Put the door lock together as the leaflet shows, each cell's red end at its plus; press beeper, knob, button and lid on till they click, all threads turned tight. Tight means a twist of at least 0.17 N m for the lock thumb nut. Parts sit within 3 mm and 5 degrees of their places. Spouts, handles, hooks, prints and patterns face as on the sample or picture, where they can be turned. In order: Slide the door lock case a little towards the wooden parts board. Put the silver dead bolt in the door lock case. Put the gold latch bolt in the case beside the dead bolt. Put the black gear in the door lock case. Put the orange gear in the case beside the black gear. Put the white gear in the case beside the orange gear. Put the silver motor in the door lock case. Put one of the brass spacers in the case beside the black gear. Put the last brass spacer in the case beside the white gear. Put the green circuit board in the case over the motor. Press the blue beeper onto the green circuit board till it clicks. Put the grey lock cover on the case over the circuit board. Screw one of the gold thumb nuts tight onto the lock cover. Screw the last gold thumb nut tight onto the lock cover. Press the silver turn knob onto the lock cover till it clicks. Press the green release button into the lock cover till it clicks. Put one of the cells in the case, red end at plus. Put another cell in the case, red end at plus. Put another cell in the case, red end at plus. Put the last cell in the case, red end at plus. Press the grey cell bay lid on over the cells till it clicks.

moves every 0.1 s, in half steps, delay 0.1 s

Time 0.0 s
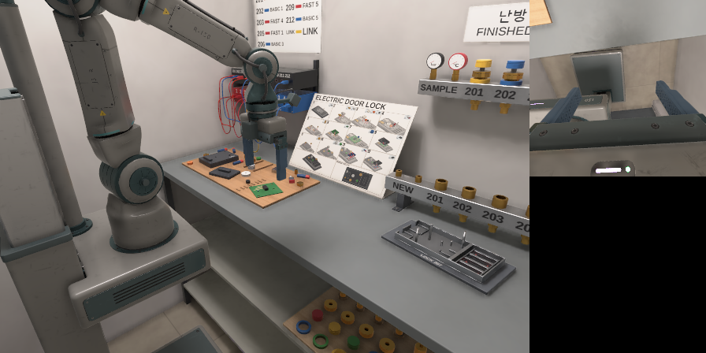C524 R499578426501600500562500421110e420482413

hold
R500494500
R500480500e500482500
R500464500e500464500
R500452500e500454500
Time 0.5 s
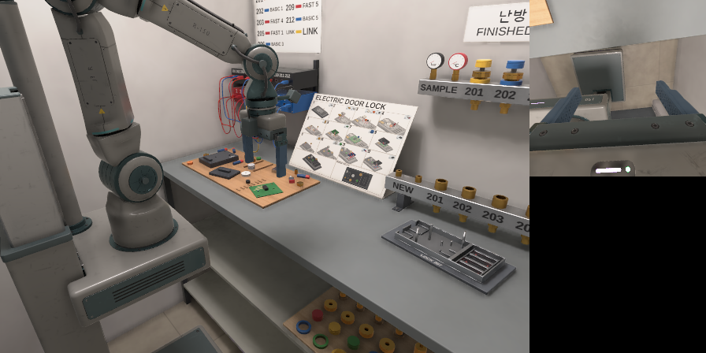C524 R499575426501600500562500421110e420481413

R500450500e497456497
R500450500e499458497
R500456500e500458500
R500464500e503458503
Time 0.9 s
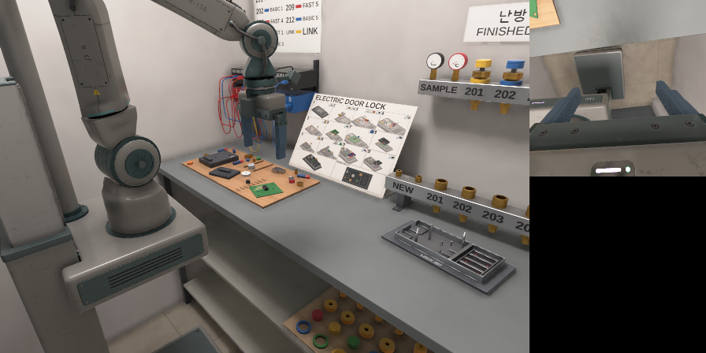C524 R499564426501600500562500421110e419469413

R500476500e506460506
hold
R500500500
hold
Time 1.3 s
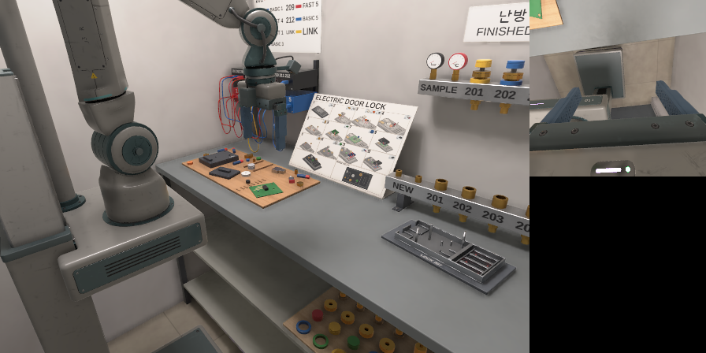C524 R499561426501600500562500421110e421464414

hold
hold
B504500501
B515500504
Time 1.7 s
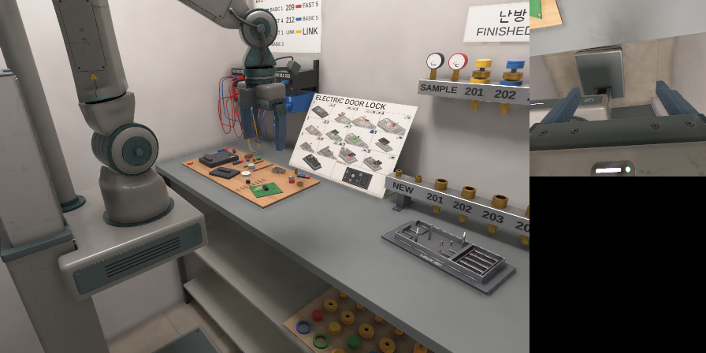C524 R499561426501600500562500421110e421464414

B530500509
B541501513
B542501514
B532500510
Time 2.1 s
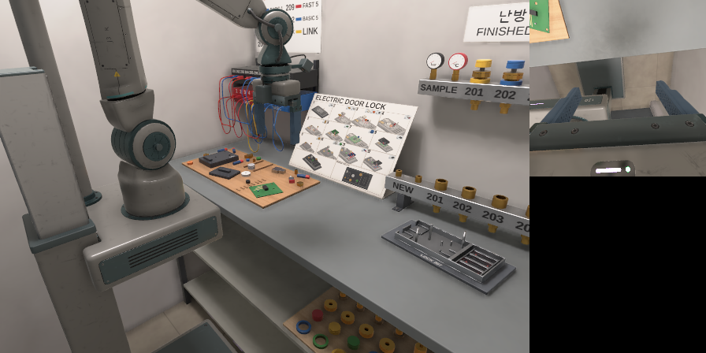C524 R511561439501600500564500424110e432464423

B515500503
hold
hold
hold
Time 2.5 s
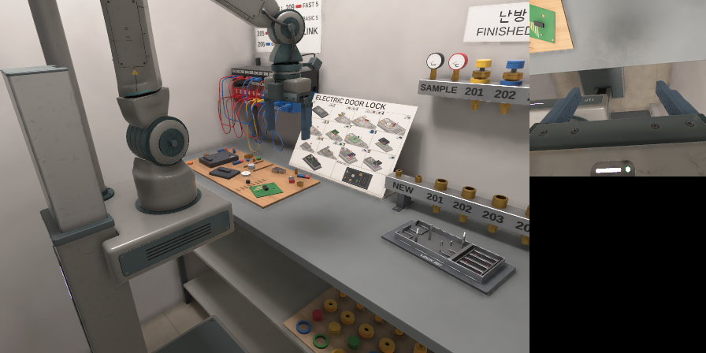C524 R513561441501600500565500424110e435464426

hold
hold
hold
R514504494500492500460
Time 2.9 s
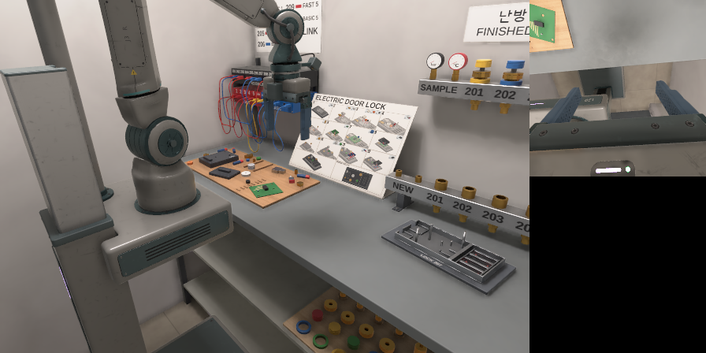C524 R513561441501600500565500424110e435464426

R531510489500484500460
R552518481500474500460
R567522475500466500460
R575526469500462500460
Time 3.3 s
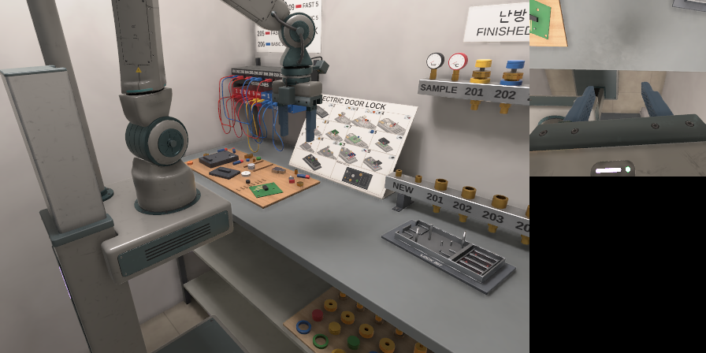C524 R521563438501600500575500434052e441464432

R577526470500462500483
R575528469501460498500
R575530469501460498500
R575530469498460499500
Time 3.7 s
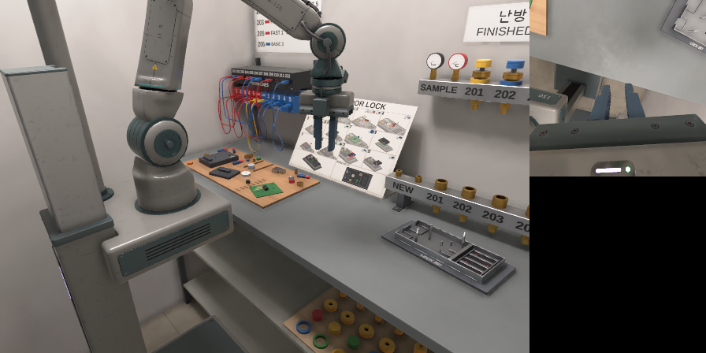C524 R537569432500600501591500457020e459467447

R577532470498460499500
R577534470501460498500
R575534469501460498500
R575536469501460498500
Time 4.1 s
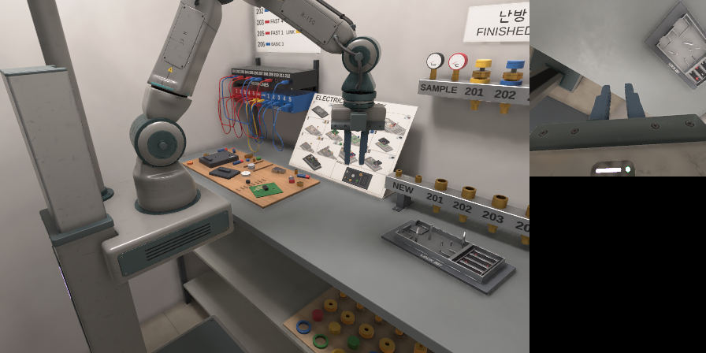C524 R555577424500600500599500489020e482477450

R576538472500460500500
R577542470500462500500
R577544470499462497500
R575548469501460498500
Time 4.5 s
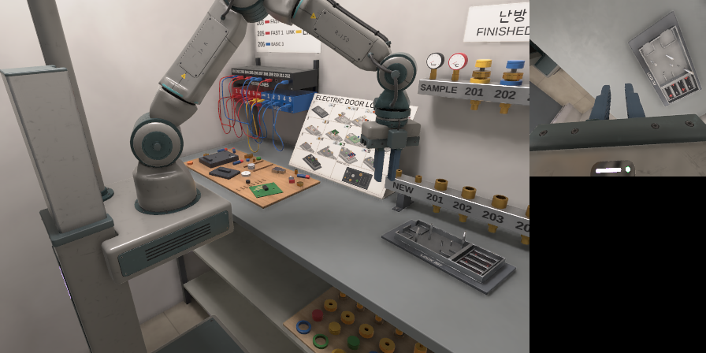C524 R569585419500600500599500514020e494485447

R574552471501460498500e569564476
R577562470501462498500
R574570471499462497500
R565580474498466499500
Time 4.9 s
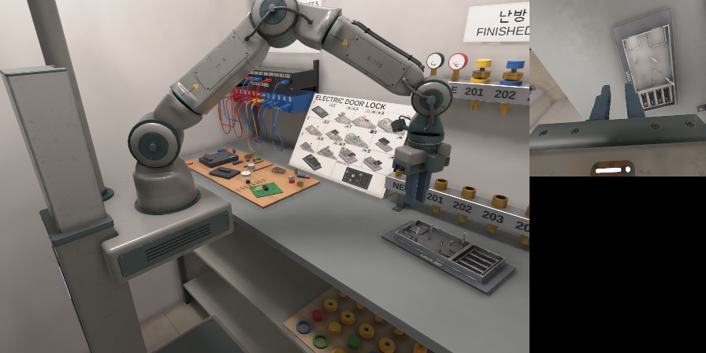C524 R587599412500600500590500545020e512502440

R551584478500472500500
R531572489501484498500
R514550494501494498500
R504524501499498497500
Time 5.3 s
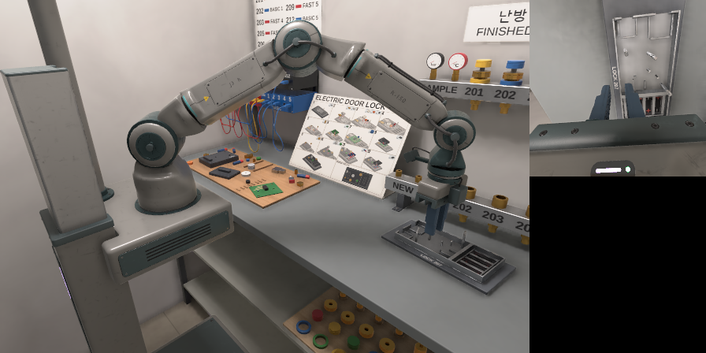C524 R594614409500600501583499556020e520515435

hold
hold
hold
R500510500
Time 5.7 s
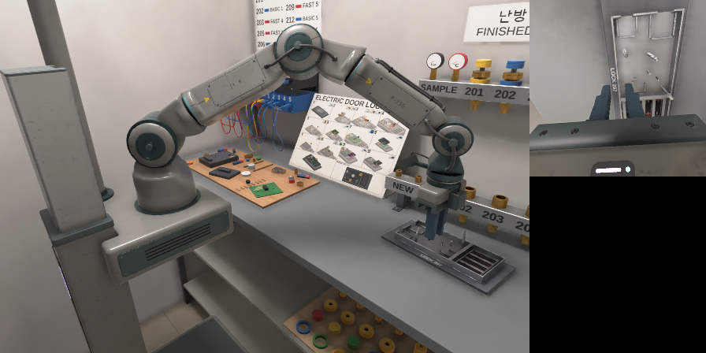C524 R594615409501600500582499557020e520515435

R499524502
R499536502
R499540502
R499540502
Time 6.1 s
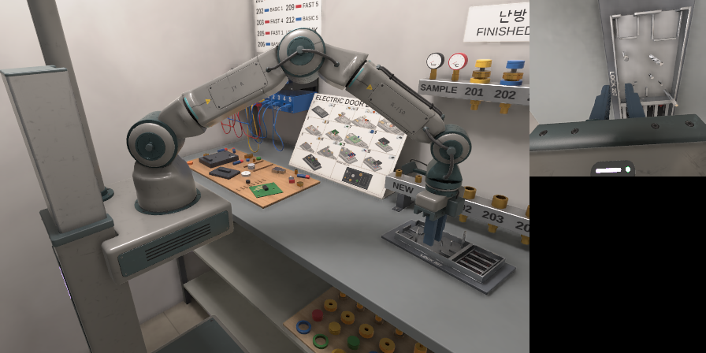C524 R594621409501600500583499556020e522519434

R499532502
R500522500e507514504
R501512498e505510504
R500506500e502504501
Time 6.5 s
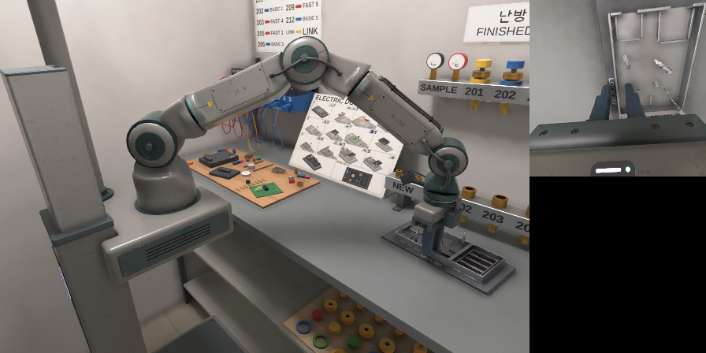C524 R594627409501600500583499556020e523522435

hold
hold
hold
R500498500500498500480
hold
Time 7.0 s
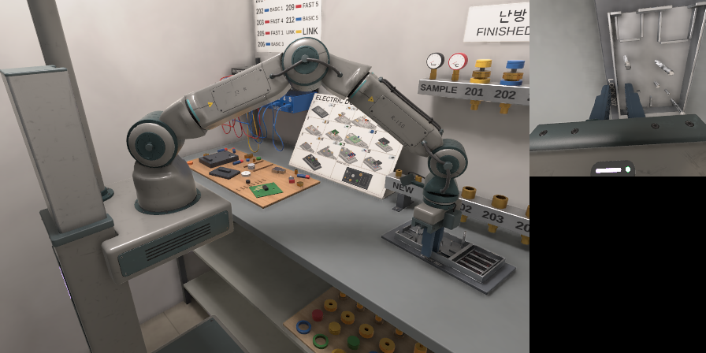C524 R594627409501600500582499557018e523522435

hold
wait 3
R497500501
R493502502502500501500
R484502503
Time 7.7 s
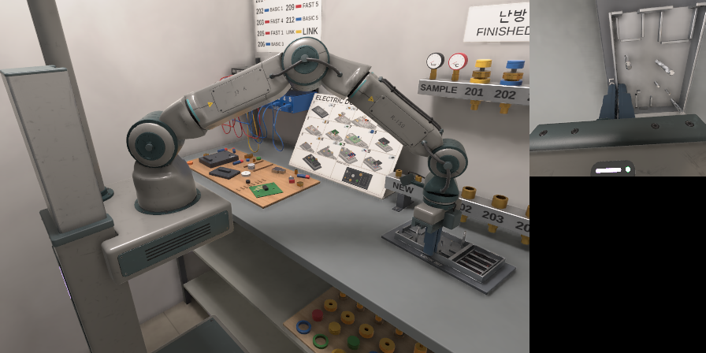C524 R594627409501600500582499557002e523521434

R471502505
R458502506
R447502508
R439502508
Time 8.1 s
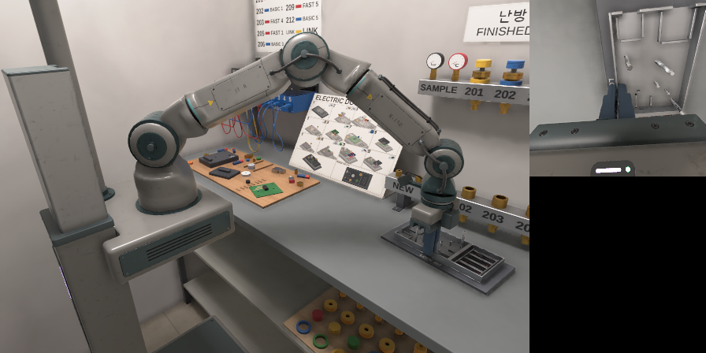C524 R593627409504600499582497557003e522517436

R437500507
R441498506
R455496504
R465496506
